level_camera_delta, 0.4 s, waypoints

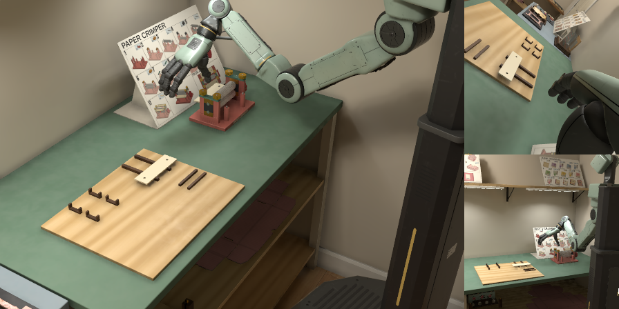R -110 954 1813, -13 99 -3, -63 -10 -77, 115, tips 19 -32 137, 27 144 137, 5 144 137, -16 144 134. Base. Camera 1099, 1 55 83, 100 -3 0

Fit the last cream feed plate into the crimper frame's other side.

R444530350504489488500t500500500i500500500m500501499 B500500500
